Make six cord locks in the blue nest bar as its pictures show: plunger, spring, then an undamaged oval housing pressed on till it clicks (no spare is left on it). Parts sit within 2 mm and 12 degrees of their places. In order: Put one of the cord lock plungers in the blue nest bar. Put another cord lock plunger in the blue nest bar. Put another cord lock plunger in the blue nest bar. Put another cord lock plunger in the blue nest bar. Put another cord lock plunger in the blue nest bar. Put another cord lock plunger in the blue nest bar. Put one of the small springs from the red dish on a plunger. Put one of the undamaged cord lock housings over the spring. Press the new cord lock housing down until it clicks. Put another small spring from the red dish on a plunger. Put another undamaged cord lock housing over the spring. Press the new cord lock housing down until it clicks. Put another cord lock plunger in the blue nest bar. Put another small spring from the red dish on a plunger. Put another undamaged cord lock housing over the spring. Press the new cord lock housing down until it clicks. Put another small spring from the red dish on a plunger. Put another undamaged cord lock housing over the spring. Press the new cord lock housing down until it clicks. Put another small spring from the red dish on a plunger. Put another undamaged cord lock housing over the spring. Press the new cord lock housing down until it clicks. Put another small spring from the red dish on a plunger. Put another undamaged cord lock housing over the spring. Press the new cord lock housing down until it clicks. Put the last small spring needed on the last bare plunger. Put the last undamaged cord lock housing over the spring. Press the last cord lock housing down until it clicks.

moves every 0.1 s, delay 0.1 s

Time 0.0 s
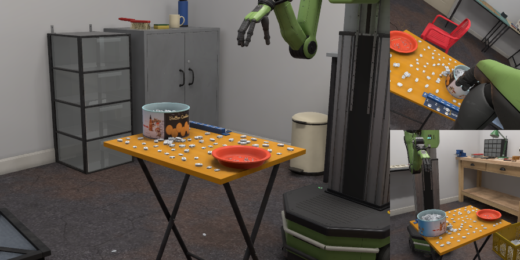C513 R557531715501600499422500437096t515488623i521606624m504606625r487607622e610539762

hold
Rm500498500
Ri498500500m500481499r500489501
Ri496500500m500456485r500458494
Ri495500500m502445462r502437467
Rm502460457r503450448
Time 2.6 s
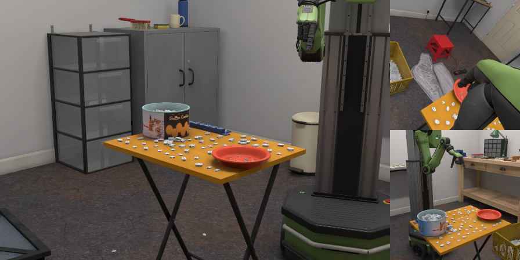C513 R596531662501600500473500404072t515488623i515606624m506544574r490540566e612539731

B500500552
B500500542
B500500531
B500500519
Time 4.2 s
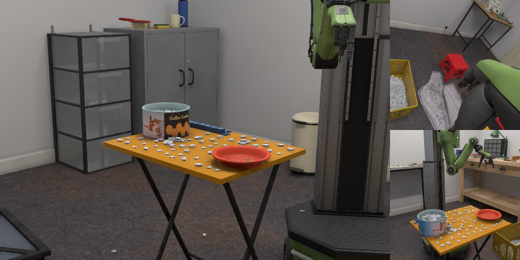C513 R606531605501600500490500401072t515488623i515606624m506544574r490540566e611539678

B522500500
hold
hold
R498500502500501500500t500501500i500499500 B500500500
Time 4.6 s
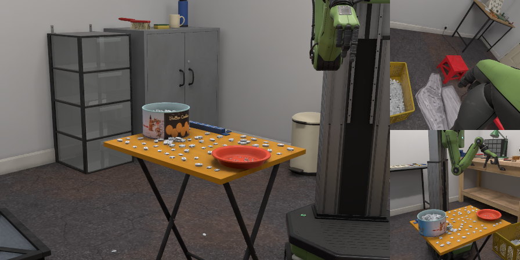C513 R605531597501600500490500401072t515488623i515606624m506544574r490540566e609539668

R487506500501507500500t500509502i500491502
R473515497502515500500t500512501i500488501
R457522499503523500500t500514499i500485496
R446526502504528501500t500511495i500488492
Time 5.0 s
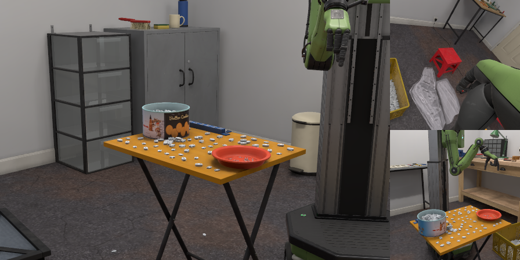C513 R597535597502600502475502403056t515498625i515594625m506544574r490540566e603539670

R441528502503531501500t500511489i501486483
R440529502503531501500t501511484i501489486
R440528503502531501500t501511487i501490492
R440528505502531502500t501513492i501491498
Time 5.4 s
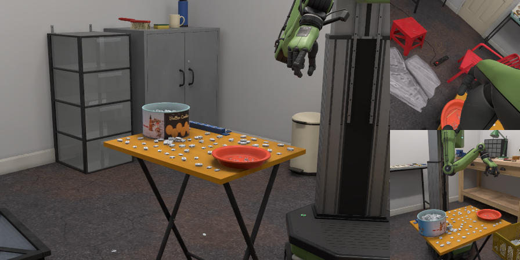C513 R573547599503600507435507424032t517514611i517576608m506544574r490540566e581535678

R439528507501532502500t500510498i500495500
R439528508500532502500t501509499i501495500
R440528509500532503500t500501500i500499500
R440527510500532503500t500498499i501496498m500500499r500500499
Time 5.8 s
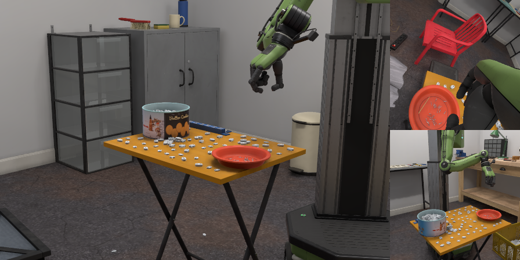C513 R548560602504600506408506462016t517526606i517569608m506544574r490540566e566528681

R440527512499532503500t500499500i500497500m500500501r501500500
R441527514498532504500t500503500m500500501r500500501
R442526515498532504500r500500501
R443525517497532504500t500502499i500497499m500500499r499500500
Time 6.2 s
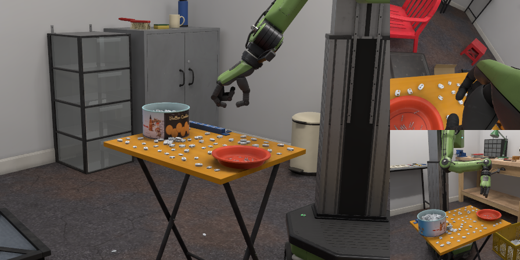C513 R523572607502600503400502508014t517526606i518566608m506544575r490540566e559523678

R445524519497532504500t500505498i501494497m500500497r500500497
R448522521496531504500t500501500i500499500m500500499r500500499
R454519520496529504500i499502501m500500501r500500501
R462515520496525504500
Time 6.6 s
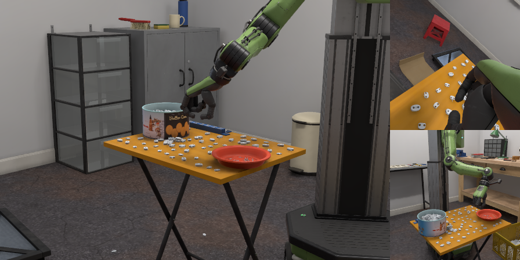C513 R500582614497600499414498552009t517529605i518563607m506543573r490540565e556519669

R474510515497518503500r500500501
R485505510498511502500i500501500
R494502505
hold
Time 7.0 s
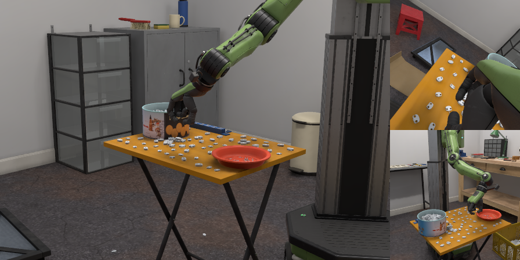C513 R490586620493600496429498570011t517529606i517565608m506543574r490540566e553515661

R501500501
hold
hold
R501505500e500505500
R501513500e500514500
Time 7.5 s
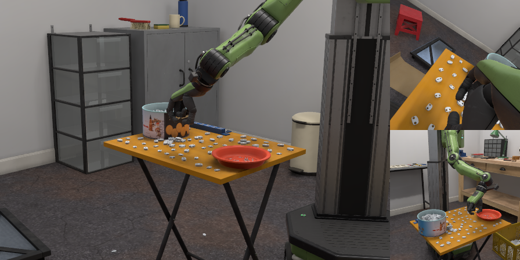C513 R490586620493600496429498570011t517529606i518566608m506543574r490540566e553515661

R500521500e500520499
R500524499e500522499
R500521499e500522499
R500514499e500517500
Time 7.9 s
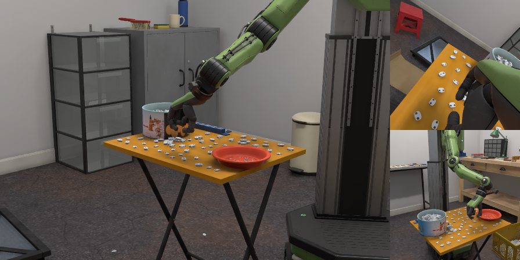C513 R490594620493600496429498570011t517529606i518566608m506543574r490540566e553523661

R500506500
hold
hold
hold
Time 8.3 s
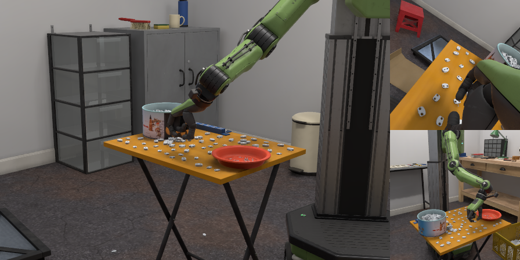C513 R490597620493600496429498570011t517529606i518566608m506543574r490540566e553527661

hold
R502497498
R503495496500501500500
R502496497
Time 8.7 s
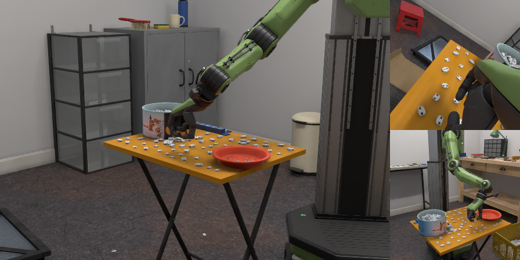C513 R490597620493600496429498570011t517529606i518566608m506543574r490540566e553527662

hold
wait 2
R500505500e500505500
R500513499e500514500
R500521499e500521500
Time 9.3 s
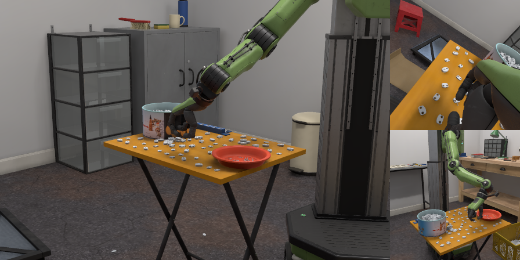C513 R491597619493600496429498571011t517529606i518566608m506543574r490540566e553527661

R500525499e500523500
R500525500e501523500
R501522500e500523501
R500515500e500517501
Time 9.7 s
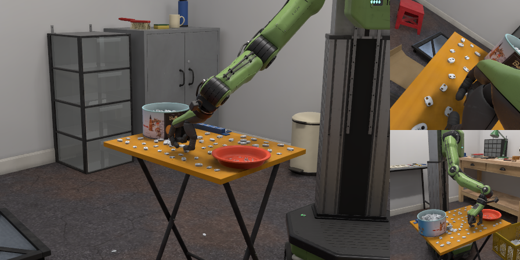C513 R491607619494600496429498571011t517529606i518566608m506543574r490540566e553537661

hold
hold
Rt501499501
hold
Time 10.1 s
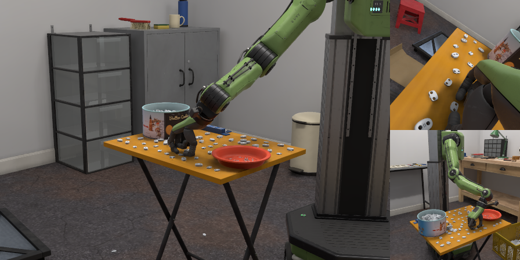C513 R491610619493600496429498571011t517529606i518566607m506543574r490540566e553541661

hold
Rt501499501
R501502501500499500500
Rt502499502
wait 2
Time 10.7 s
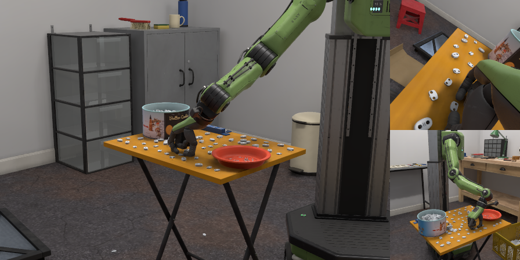C513 R491610619493600496429498570011t517529606i518566607m506543574r490540566e553541661

R500503501501501499500t501498502
hold
hold
hold
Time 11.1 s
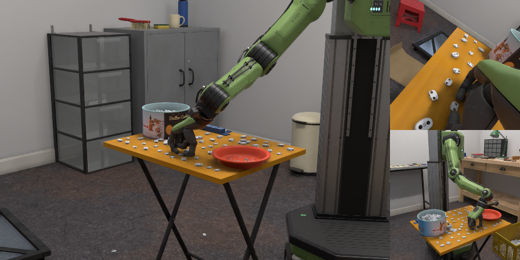C513 R491610619494600496429498571011t517529606i518566607m506543574r490540566e553541660

R500501502t501504501i500495500
R500500502
R500500502
Rt500502500i500497500
Rt500502500
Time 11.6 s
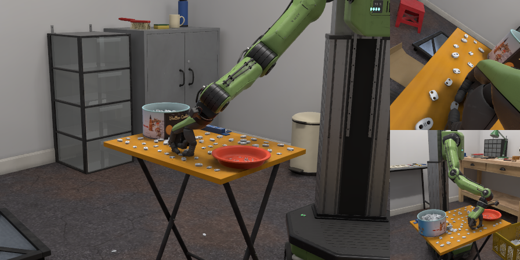C513 R491610619494600497429498571005t518533607i518561608m506543574r490540566e553541661

Rt500502500i500498500
Rt500501498i500497498m500500499r500500499
Ri501496498m500500498r500500498
Rt500502498i501495498m500500498r500500497
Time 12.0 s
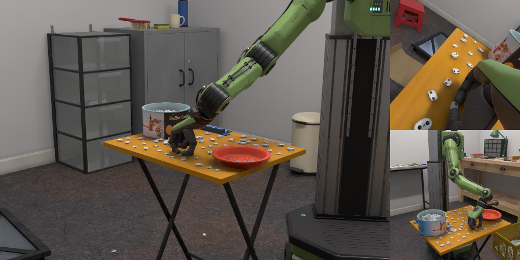C513 R491610619494600497429498571004t517533606i518560607m506543573r490540566e553541661

Rt501503499m500500498
Rt501504498i501495498m500500498r500501498
Rt501505498i501494498m500500497r500501498
Rt500506498r500501498
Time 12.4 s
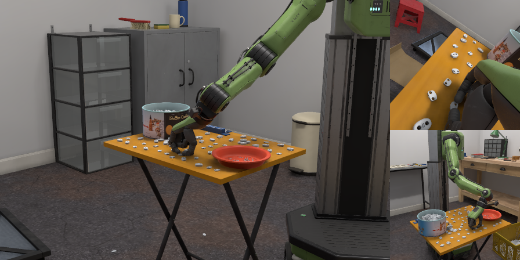C513 R491610619494600497430498571004t518533606i519560607m506543571r490541563e553541661

Rt500507497i501493497m500500497r500500497
R500500500r500500497
R500496500t501508496i502491496m500500497e500496500
R500489500t501509496r500501498e500490500
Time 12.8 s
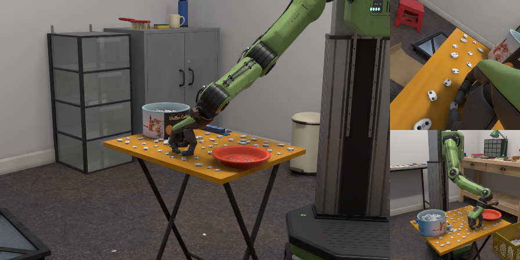C513 R491610619494600497430498571004t518533606i518559608m506543567r490541559e553541661

R501482500500500500500t501508496i501492496m500500497r500501498e500482500
R501476501t501507497m500501498r500501498e499479501
R500471501t501506497i500494496m500501498r500501498e499477502
R500472501i501494497e499477501
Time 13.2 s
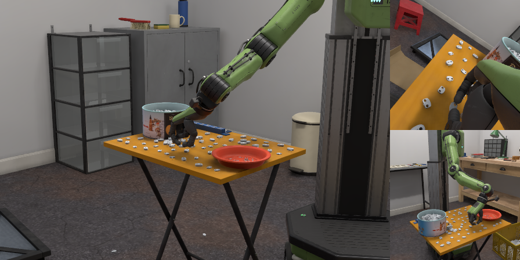C513 R491602619494600497430497571004t518533607i518559608m506544564r490542557e553534661

R500475500t500505497i501495497m500501499e500477500
R501478500e500478500
R500477500t500505498e500477500
R500476501e500477500
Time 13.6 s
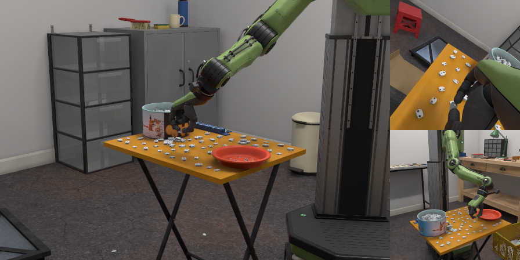C513 R491591619493600497430497571005t518533607i518559608m506545563r490543556e553524661

R500476501e500477500
R501481500e501478499
R501488500e501483498
hold
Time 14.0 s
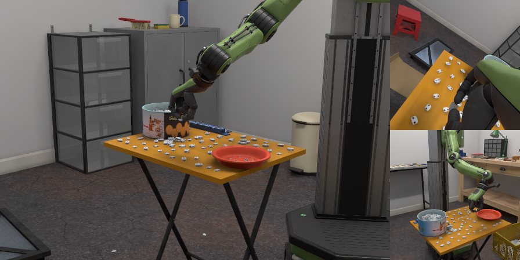C513 R491582619494600497429498571005t518533607i518559608m506545563r490543556e553514661

hold
hold
hold
hold
B500500498
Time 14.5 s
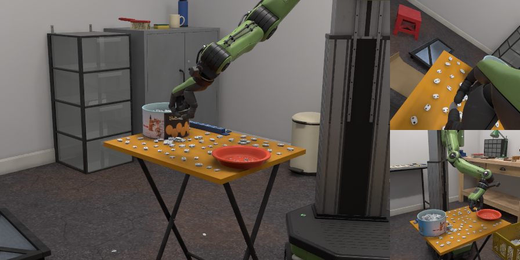C513 R491582619494600497429498571005t518533607i518559608m506545563r490543556e553513661

B500500486
B500500468
R499500502 B500500451
B500500442
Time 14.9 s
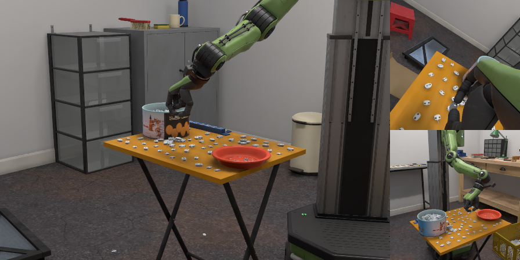C513 R487582629494600498434498575005t518533607i518559608m506545563r490543556e552513665

R499500501 B500500442
B500500451
B500500466
R501499499 B500500485
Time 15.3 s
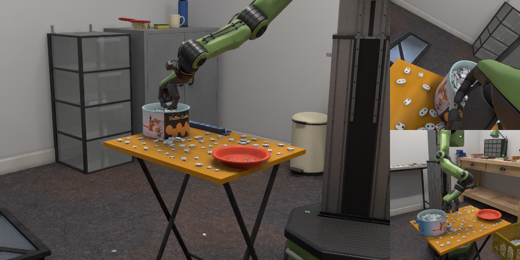C513 R478582656493600498446498584005t518533607i518559608m506545563r490543556e548512682

R501499498
hold
hold
hold
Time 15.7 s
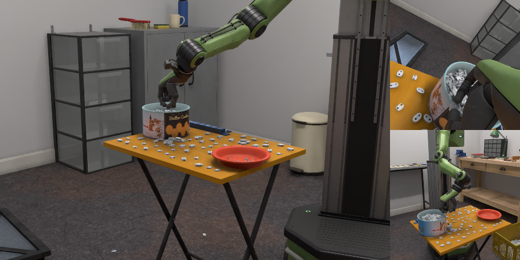C513 R478582658493600498448498585005t518533607i518559608m506545563r490543556e548512685

hold
R499500499500497500500
R499500498500494500500
R498500497500491500500
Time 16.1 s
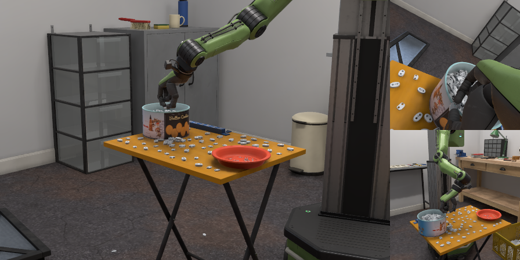C513 R477582658493600498445498584005t518533607i518559608m506545563r490543556e548512685

R497500495500488500500
R497500494501484500500
R497500493501482501500
R497501493501481501500
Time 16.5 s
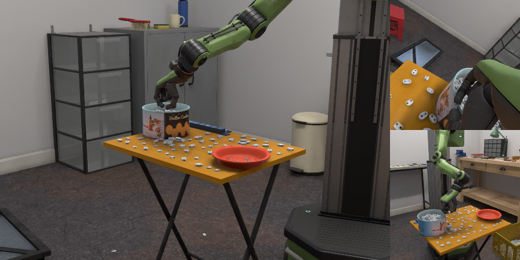C513 R476582656494600498430497571005t518533607i518559608m506545563r490543556e549513688

R498502493501481501500
R499503494501481501500
R499503494501481502500
R499504494501481502500
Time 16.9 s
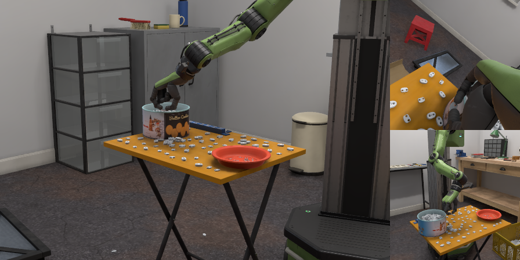C513 R475583653493600498413495549005t518533607i518559608m506545563r490543556e550514694

R500505494502481502500
R501505495502481502500t501506497i501496498
R502504494502481502500
R503505495502481503500
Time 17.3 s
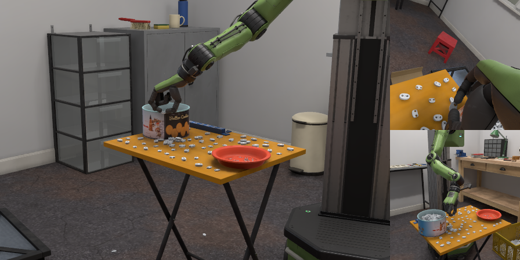C513 R475584651491600499403491522005t518533607i519559608m506545563r490543556e551515699

R503506496501481503500
R503506496501481503500
R504506496502481503500
R504506497502482503500
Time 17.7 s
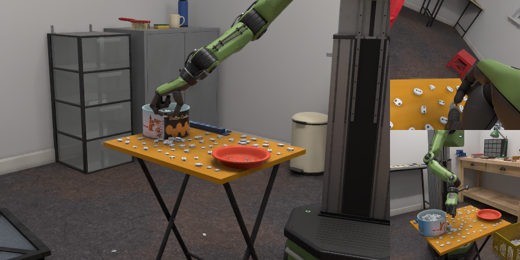C513 R476587649487599498401487494005t518533607i519559608m506545563r490543556e552515705

R504506497502482504500
R505506498502482504500
R506506498502482504500
R507506499502482505500
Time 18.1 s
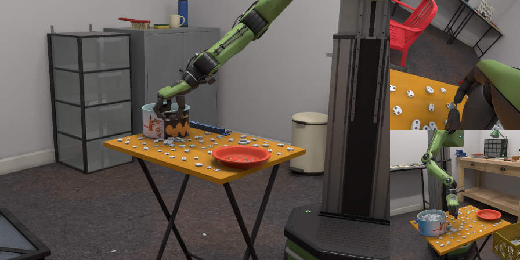C513 R478589648482598497407482467004t518533607i519559608m506545563r490543556e553515709

R507506499501482505500
R507506500501483505500
R507506500502483505500
R508506501502484506500
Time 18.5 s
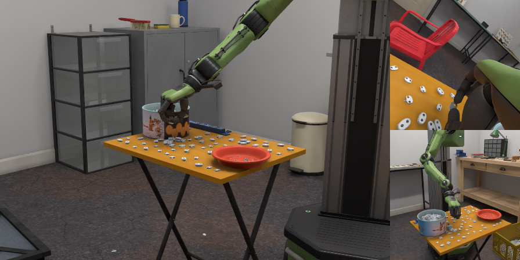C513 R480592648475597494420477444004t518533607i519559608m506545563r490543556e554515712

R509506501501484506500
R509505501501484506500
R510505502501484507500
R510505503501484507500
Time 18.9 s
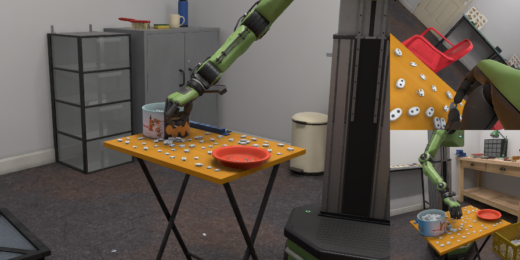C513 R484594648468594490439472426005t518533607i519559608m506545563r490543556e555515715

R510505504501485507500
R510504504501485508500
R511504504501485508500
R511504505500486508500
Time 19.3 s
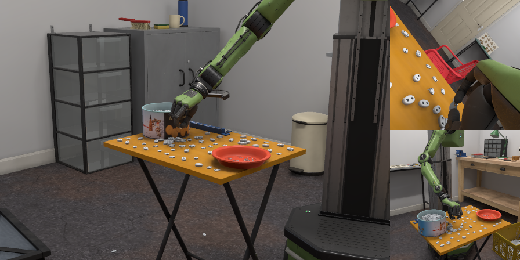C513 R487596649460590484460467414005t518533607i519559608m506545563r490543556e557516717

R511504507500486509500
R511503507500486509500
R511502508500487510500
R511502509500487510500
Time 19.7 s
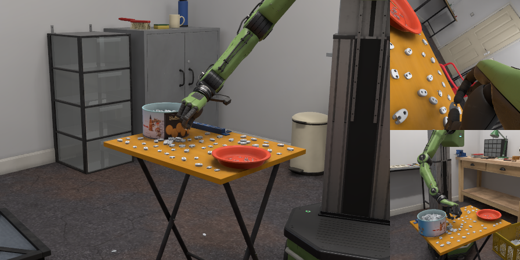C513 R492597651453585475483464408005t518533607i519559608m506545563r490543556e559516719

R512502510500487510500
R512501510499488511500
R512501511499488511500
R512500511499489511500
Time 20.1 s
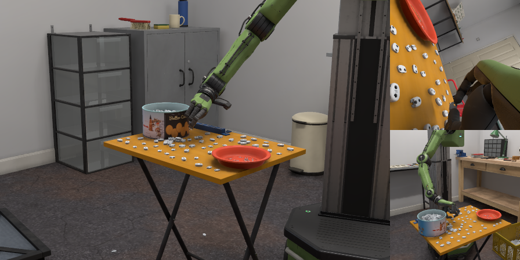C513 R496598655445576465507462408005t518533607i519559608m506545563r490543556e561517721

R512500512499489512500
R513499513499489512500
R513499514499490512500
R512498515499490513500
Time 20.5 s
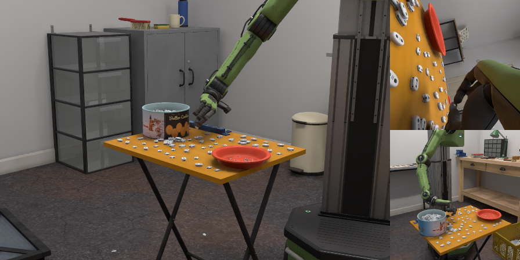C513 R502597660439566455528465411005t518533607i519559608m506545563r490543556e563517723

R513498515498491513500
R513498515498491513500
R513497515498492513500
R514496516498492513500
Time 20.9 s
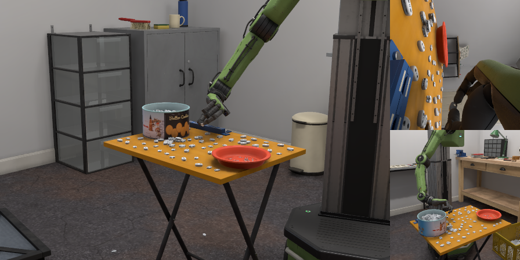C513 R507596666435552445546470416005t518533607i519559608m506545563r490543556e565518725

R514495516498492513500
R514495516498493513500
R513495517498493513500
R514494517497494513500
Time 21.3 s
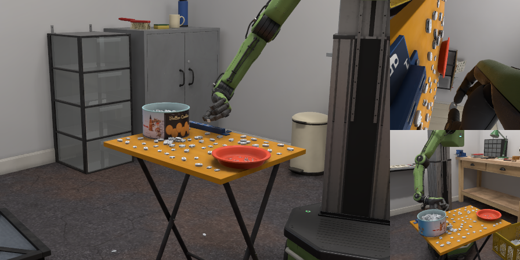C513 R513594672432538437560478423005t518533607i519559608m506545563r490543556e567518728

R514493517497494513500
R515493517497494514500
R514493517498495514500
R512493515498496512500
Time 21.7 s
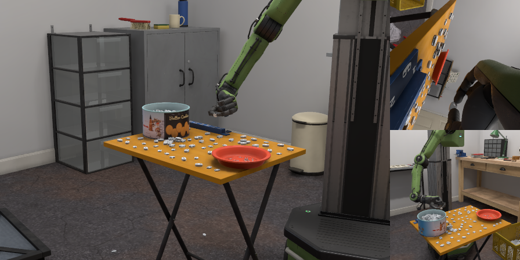C513 R519590679432521430570488429005t518533607i519559608m506545563r490543556e569518730

R510493513498496510500
R508495509498497507500
R506497507498498505500
R503498503
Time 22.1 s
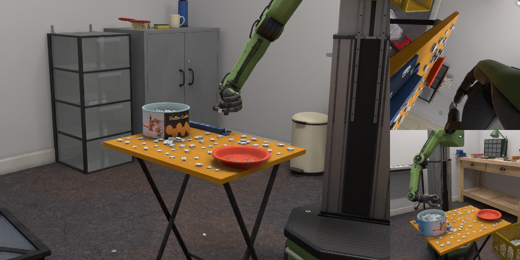C513 R523587684434511426574496433005t518533607i519559608m506545563r490543556e571518732

R501499501
hold
hold
R500501500
R500505500e500505500
